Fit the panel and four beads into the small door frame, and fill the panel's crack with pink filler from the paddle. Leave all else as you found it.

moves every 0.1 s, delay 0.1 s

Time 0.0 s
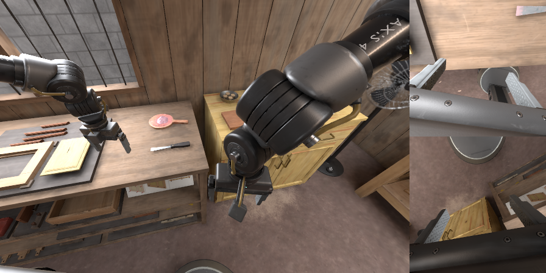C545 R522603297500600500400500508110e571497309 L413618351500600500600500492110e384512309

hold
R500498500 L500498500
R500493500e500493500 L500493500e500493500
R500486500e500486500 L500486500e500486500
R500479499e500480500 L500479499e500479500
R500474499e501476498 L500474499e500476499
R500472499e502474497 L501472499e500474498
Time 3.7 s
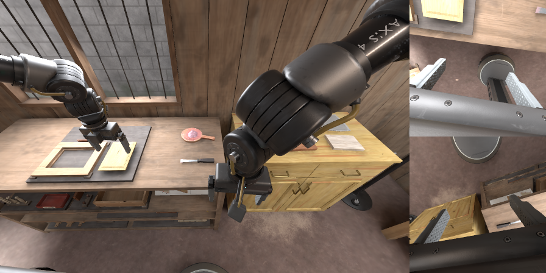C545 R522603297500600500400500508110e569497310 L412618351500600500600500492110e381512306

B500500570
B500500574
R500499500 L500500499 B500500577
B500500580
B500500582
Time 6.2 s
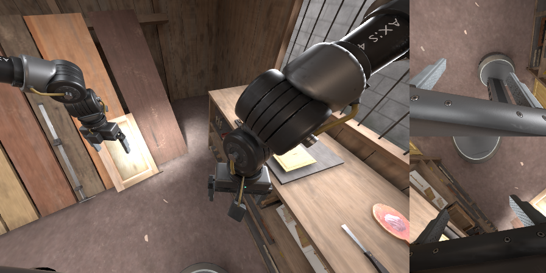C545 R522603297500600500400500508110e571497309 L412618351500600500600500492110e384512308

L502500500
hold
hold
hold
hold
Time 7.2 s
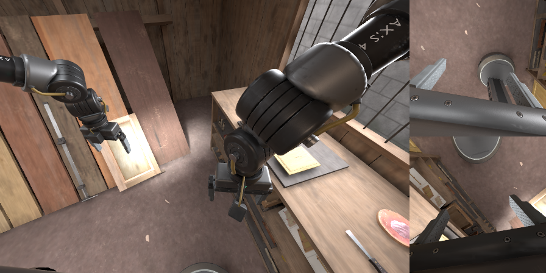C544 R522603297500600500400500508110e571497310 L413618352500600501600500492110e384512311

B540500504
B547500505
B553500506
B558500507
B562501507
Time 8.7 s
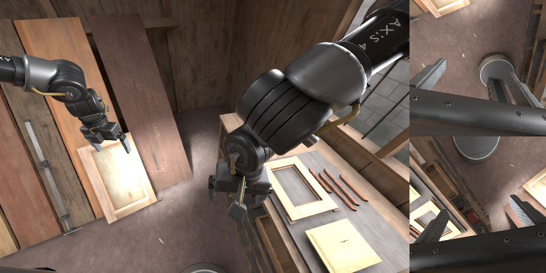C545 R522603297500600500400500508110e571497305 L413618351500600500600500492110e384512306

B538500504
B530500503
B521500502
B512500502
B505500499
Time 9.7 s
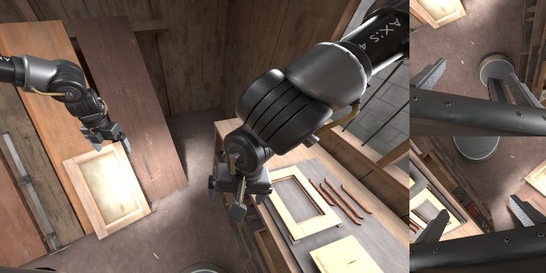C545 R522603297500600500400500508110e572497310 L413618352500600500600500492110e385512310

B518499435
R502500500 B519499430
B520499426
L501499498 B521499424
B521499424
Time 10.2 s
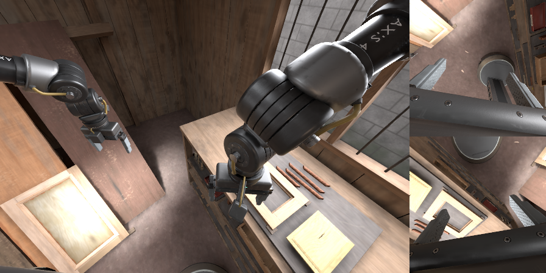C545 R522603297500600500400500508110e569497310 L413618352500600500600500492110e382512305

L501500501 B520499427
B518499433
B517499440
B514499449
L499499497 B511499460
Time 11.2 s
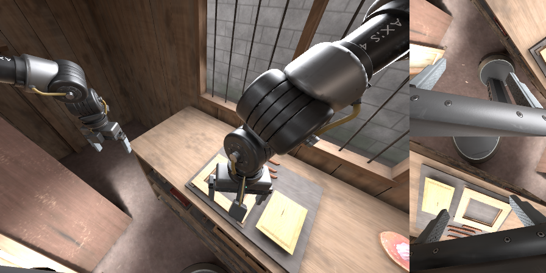C545 R522603297500600500400500508110e571497309 L413618352500600500600500492110e384512309

hold
hold
hold
hold
hold
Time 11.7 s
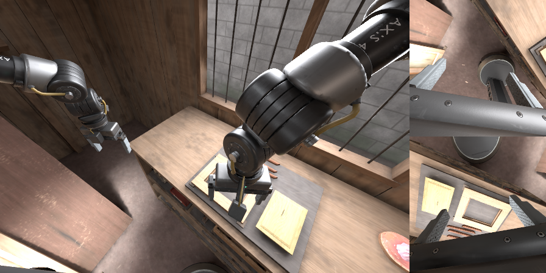C545 R522603297500600500400500508110e571497308 L413618351500600500600500492110e384512309

R500500499499500501494
R501502496493500505500
R503505494486500510489
R504506492481500514500
R505507492478500517494
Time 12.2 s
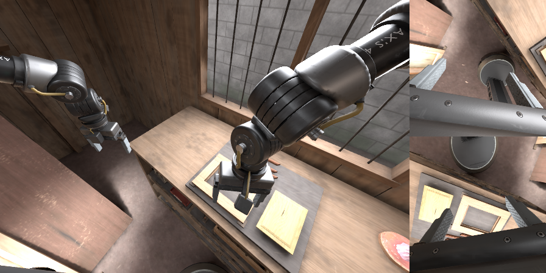C545 R522604295489598484401490508097e585505313 L413618351500600500600500492110e384512309

R504506490475501518500
R504506488472502519494e559554503
R503505487470503520500e554558499
R504504488468504521493e549561495
R505503489468504521500
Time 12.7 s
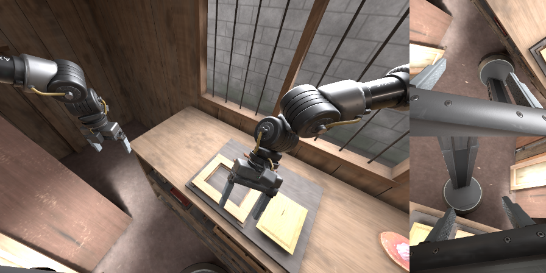C545 R524607289459572444409466523078e612532314 L413618351500600500600500492110e384512309

R507503490467505521494
R507502491467506520500
R506501492466506519493
R506501493466506519500
R506501494466507519494
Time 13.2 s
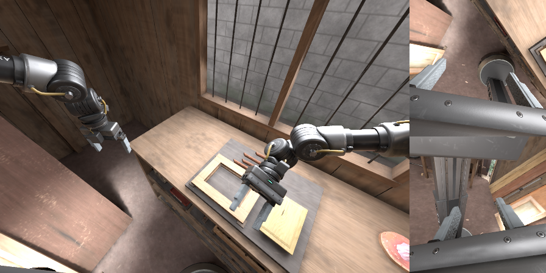C545 R527608285437514424426459553065e626563307 L413618351500600500600500492110e384512309

R507501495466508518500
R508500496466508517493
R509501498466509517500
R509501499466509517494
R510503500466510517500e500574432
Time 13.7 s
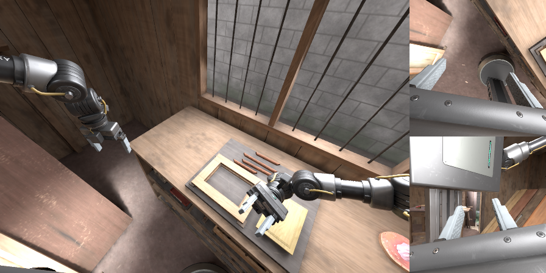C545 R531608284432460439443476579046e631591292 L413618351500600500600500492110e384512309

R510503501466510517494e492570425
R510504501466511517500e485564420
R510505502467511516493e477558414
R510508503467512516500
R511511504466512516494
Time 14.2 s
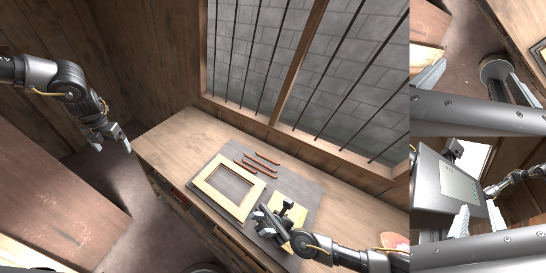C545 R537611285444418490462515591033e624628248 L413618351500600500600500492110e384512309

R512516504465513516500
R513520505466514515500
R510516504476511511500
R505508503488506506500e483505478
R501502504496502503493e497503503
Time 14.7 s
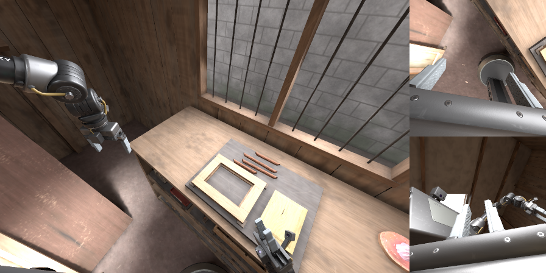C545 R542619286462415536472548583027e609637216 L413618352500600500600500492110e384512310

R504509505490505505500e488503487
R509522504479511509500e470503457
R512532500470515512500
R513537498467518513500
R515539499467519512500
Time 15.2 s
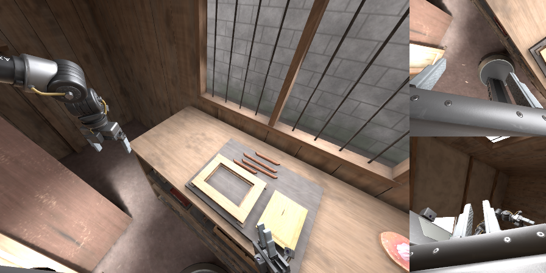C545 R545628287479426564476567570020e600638203 L413618351500600500600500492110e384512309

R516540501467520511500
R517541501468521510500
R516541499468522509500
R514540496470521507500
R513537494472520505500
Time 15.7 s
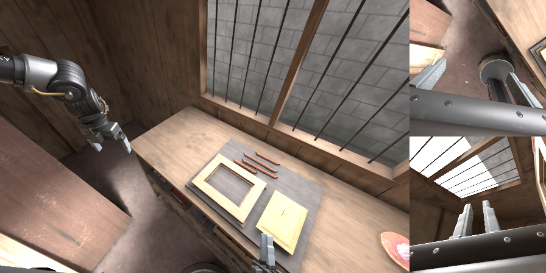C545 R553649286520474594481594530020e577632180 L413618351500600500600500492110e384512309

R513535494474519503500
R512533494475519502500
R512531495477518500500
R511529494479517499500
R510527493481515499500e472504512
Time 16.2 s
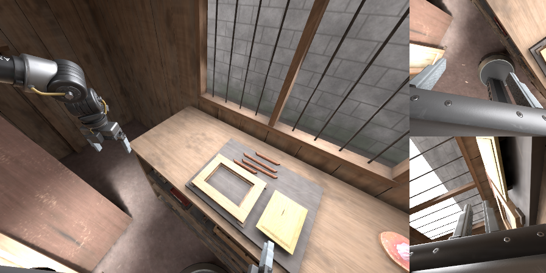C545 R560665283549512586484599496020e558630177 L413618351500600500600500492110e384512309

R508524493482514498500e482509519
R506517495487510499500e490510517
R504508498493505499500
hold
hold
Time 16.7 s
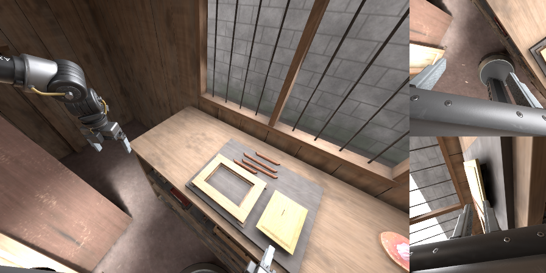C545 R562672281561526575484597480020e553633182 L413618351500600500600500492110e384512309

hold
R507510509500501500500e494502506
R514520517e493506512
R516520520500501500500
R515512517
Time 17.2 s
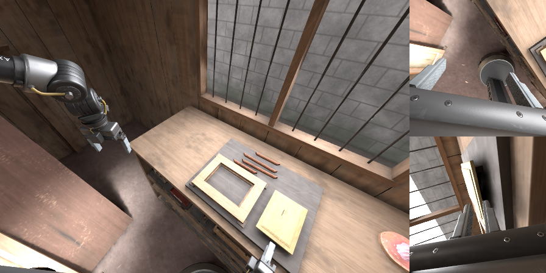C545 R565677285562526574484597480020e551634185 L413618351500600500600500492110e384512309

R513505515
R512503512
R507501508
hold
hold
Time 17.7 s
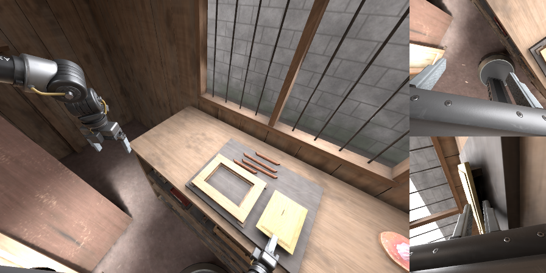C545 R570679291562526574484597480020e553637190 L413618351500600500600500492110e384512309

R500500500500500500480
R500500499
hold
hold
hold
hold
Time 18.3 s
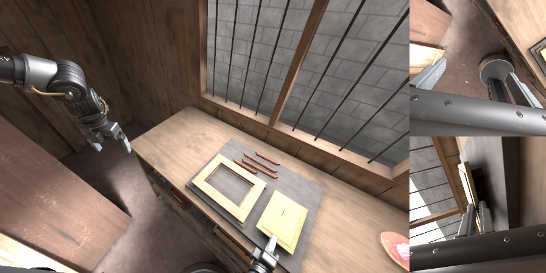C545 R571679291562525574484597481009e554637190 L413618351500600500600500492110e384512309

R500496500
R500490500500501500500
R500483501
R501478501501500500500
R501475501501500500500
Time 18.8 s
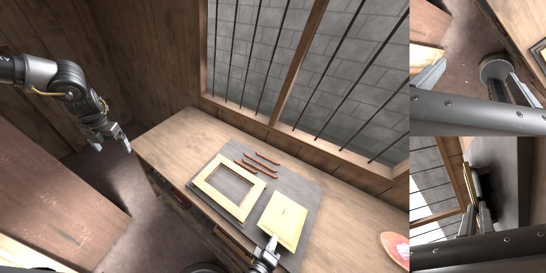C545 R571675292563524574484597481008e553637189 L413618351500600500600500492110e384512309

R501474501502499499500
R499476502501497499500
R497479503502494499500
R494486504501491499500
R493493506501487499500
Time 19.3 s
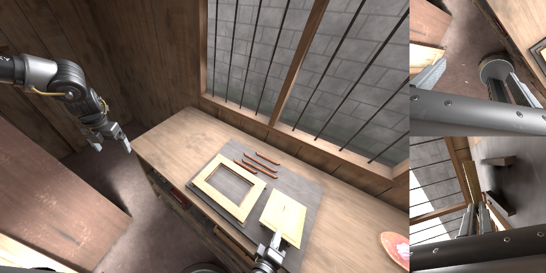C545 R570663293557523579486597481007e558635185 L413618351500600500600500492110e384512309

R493496509501483499500
R492496511501481499500
R492497513500480499500
R491497514500479499500
R492498515501479499500
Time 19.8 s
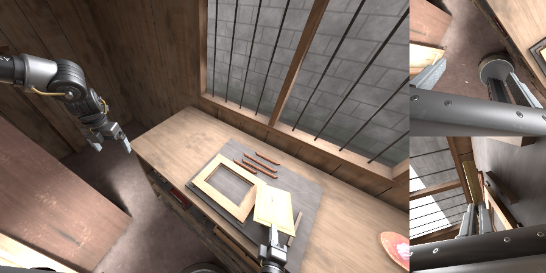C545 R565662298530523593494597478006e579634184 L413618351500600500600500492110e384512309

R492498516501479499500
R493499517501479499500e556495521
R493499519501479499500
R493501520501479499500
R492501521501479500500
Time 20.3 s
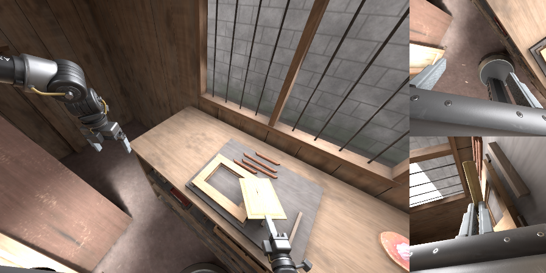C545 R561661307495522597503597478006e605632194 L413618351500600500600500492110e384512309

R492502522500479500500
R492501523501479499500
R492502525501479499500
R492503526501479500500
R491503527501480500500
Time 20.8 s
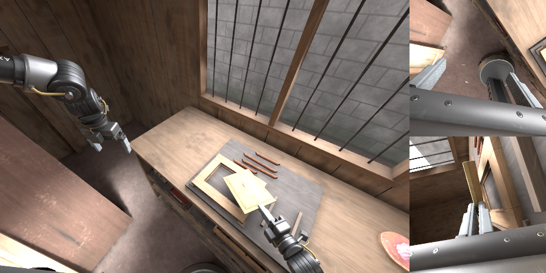C545 R557663319461522589512597481006e626626214 L413618351500600500600500492110e384512309

R490503527501480500500
R489502529501479499500
R490501529501480500500
R491501527501482500500
R492500523500485500500
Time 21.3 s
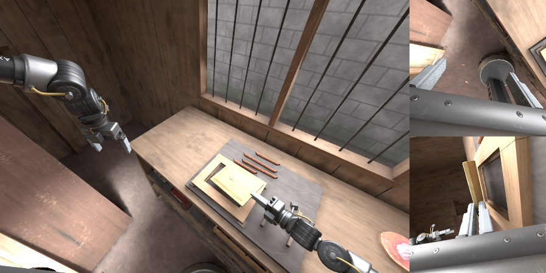C545 R553664331435522573518597486006e632623231 L413618351500600500600500492110e384512309

R493500517500489500500
R495499511501493500500
R497499505501496501500
hold
hold
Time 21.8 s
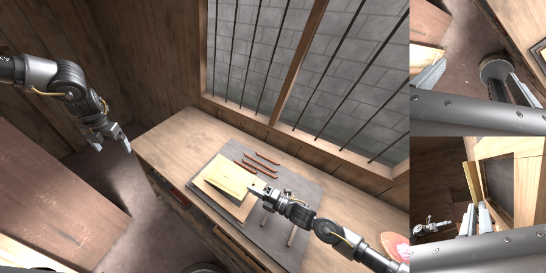C545 R551665337425523562520597488006e633622244 L413618351500600500600500492110e384512309

R500499500
hold
R500501500
R499504501501500501500
R499506500
R499505500
R499503499
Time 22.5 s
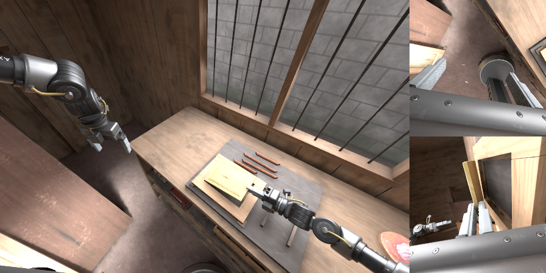C545 R550666337425522563519597489006e632623244 L413618351500600500600500492110e384512309

R498501498
R498501497500500501500
R498503498499501502500
R499506500498501503500
R500508501
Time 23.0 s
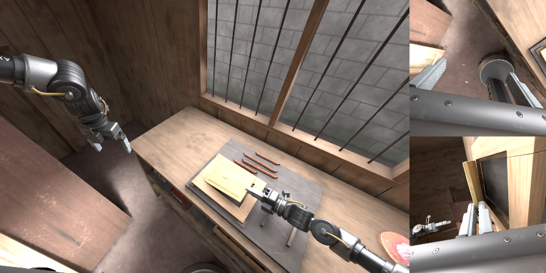C545 R550668337426522563518598488006e631624244 L413618351500600500600500492110e384512309

R500506501
R500505501
R499503501497500498510
R499502501493500493507
R499502501491500489515
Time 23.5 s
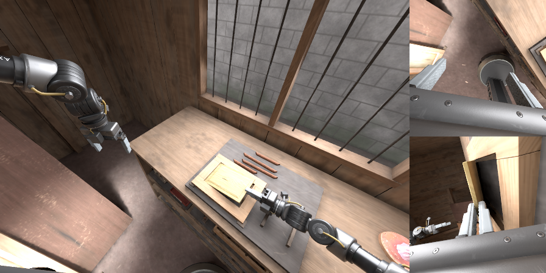C545 R549671337426525562519597484008e630624246 L413618351500600500600500492110e384512309

R499503501489500487500
R499504501489500487514
R499504501488500486500
R499505501488500486507
R498504501488500486500
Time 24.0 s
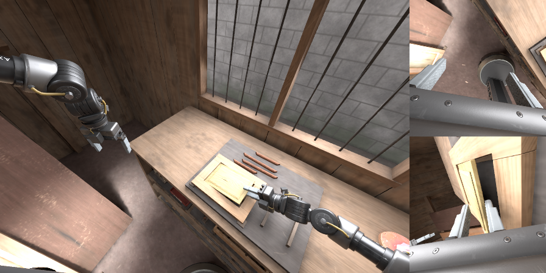C545 R549673338433548556537587469028e633620251 L413618351500600500600500492110e384512309

R498503501488500486507
R498502502488500485500
R498502502487500485506
R497502502487500485500
R498503502487500485504
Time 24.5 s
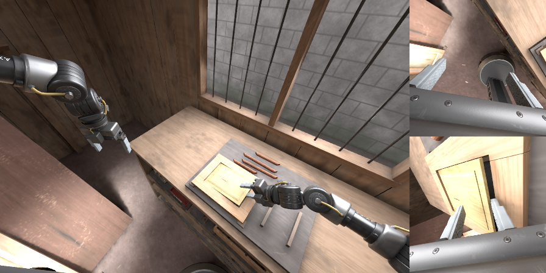C545 R548674338449574544556568452048e631617266 L413618351500600500600500492110e384512309

R498503501488500486500
R499503501488500487500
R499503500490500489500
R501503498491500490500
R502502497492500491500e485487527
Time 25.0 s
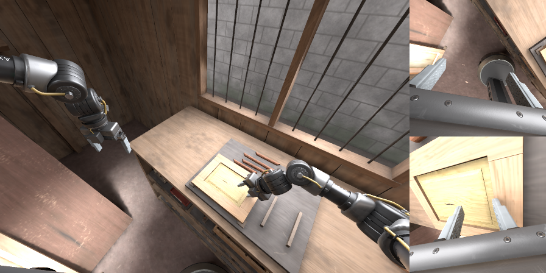C545 R548676339469591526570541441052e620612287 L413618351500600500600500492110e384512309

R503500497494500493500
hold
hold
hold
R500497499496500495500e491489517
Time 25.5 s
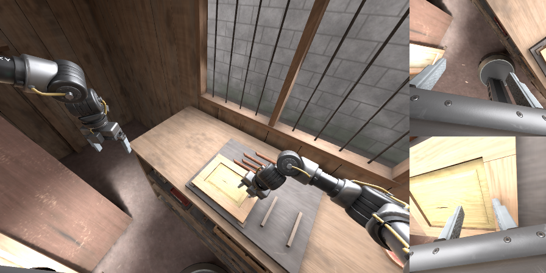C545 R549676338476595520572531439052e617609292 L413618351500600500600500492110e384512309

R501494499492500491500e482478532
R501492500489500488500e476471539
R501492499489500488500e474469538
R501492498490500488500e474465536
R503493498491500489500e475465532
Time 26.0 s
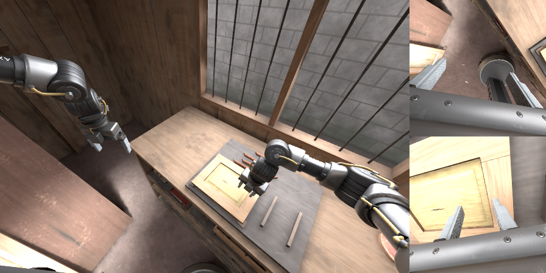C545 R549673337491599507576511436052e607596308 L413618351500600500600500492110e384512309

R503495499494500493500e483476520
hold
R501499499499500499500
hold
R500500500
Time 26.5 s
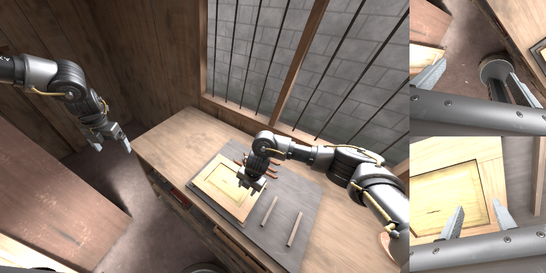C545 R550672337500600500576500435052e603590313 L413618351500600500600500492110e384512309

hold
B500500505
B500500518
R499500500 L499500499 B500500537
B500500551
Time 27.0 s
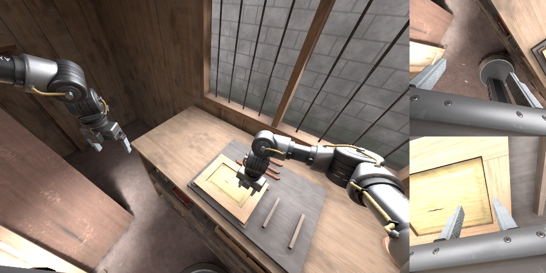C545 R549672337500600500576500435052e601590313 L412618351500600500600500492110e383512309

B500500558
R497499499 L497500499 B500500558
B500500548
B500500533
R504500500 L504499500 B500500514
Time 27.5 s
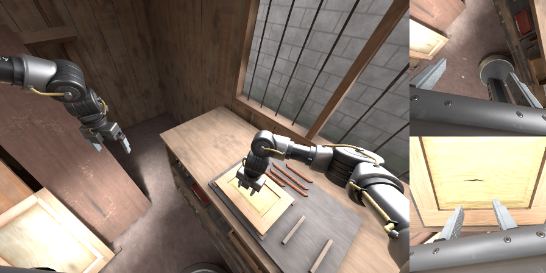C545 R550672337501600500576499435052e604590312 L413618351500600500600500492110e386512310

L505499501
R503501500
hold
hold
hold
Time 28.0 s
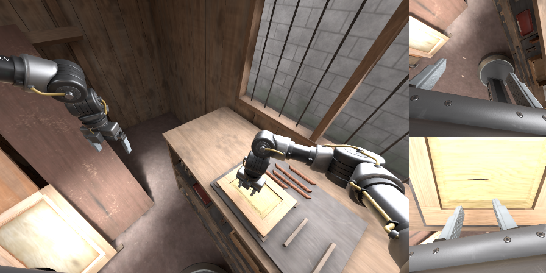C545 R550672337500600500576500435052e602590313 L413618351500600500600500492110e384512309

hold
hold
hold
R523500508500487500478e516484499
R544500515500475500500e530468498
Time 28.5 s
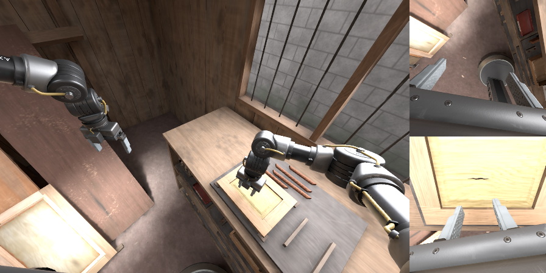C545 R552672338500600500580500439052e604588313 L413618351500600500600500492110e384512309

R559499520500468500500e535459497
R561500520500467501500e532468493
R561499521500466501500e528478490
R559500520500466500500
R558499520500466500500
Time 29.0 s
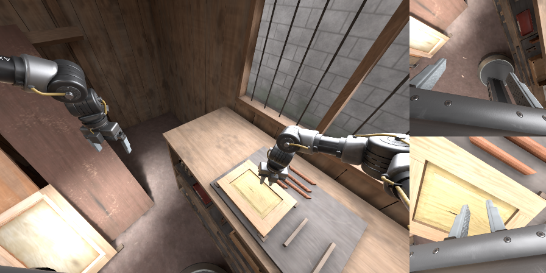C545 R581672348500600499600500490030e618574310 L413618351500600500600500492110e384512309

R558499520501467500500
R558500520501467500500
R558500520500467500500
R557500519500467500500
R551499517501470500500
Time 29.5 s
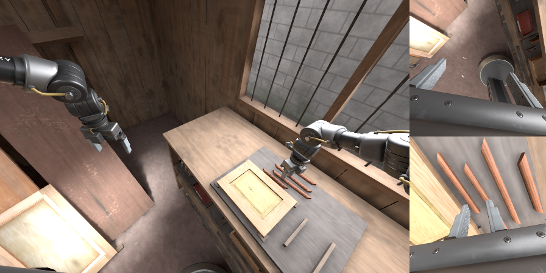C545 R607672357499600499592501540030e623571308 L413618351500600500600500492110e384512309

R532499511501481499500
R513499505
R502500501500498499500
hold
hold
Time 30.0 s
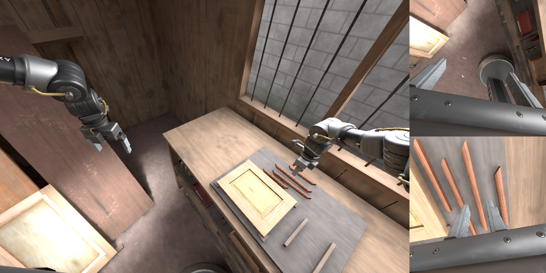C545 R618672361500600500580500559030e622569309 L413618351500600500600500492110e384512309

hold
hold
R499513500
R498525500
R497530499
R498526501
